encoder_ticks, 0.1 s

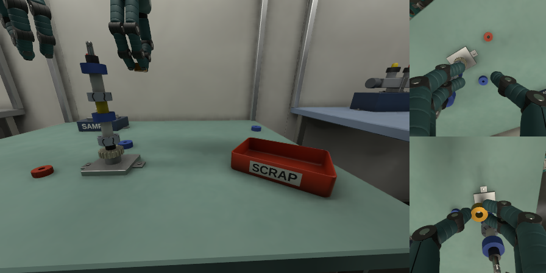R joints 131 43 -77 83 107 -96 -90, 521 -14 215, 0 1 -100, -94 35 0, 14, tips 0 -16 145, 12 14 146, -12 16 147. L joints 148 63 -106 91 -58 84 92, 531 150 229, 1 -2 -100, 76 65 -1, 34, tips 0 26 146, 12 -25 147, -12 -25 147. Torso joints 377. Base. Head -19 18. Camera 183 -30 164, 90 -31 -30, -32 -95 0
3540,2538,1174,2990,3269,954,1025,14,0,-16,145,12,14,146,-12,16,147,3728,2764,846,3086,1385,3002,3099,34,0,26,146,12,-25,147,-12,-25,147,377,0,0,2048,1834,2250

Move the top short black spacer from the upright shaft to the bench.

3493,2584,1147,3063,3243,1008,1030,0,0,-9,142,12,10,145,-12,9,145,3759,2710,866,3026,1420,3048,3131,34,0,26,146,12,-25,146,-12,-25,147,377,0,0,2048,1836,2250
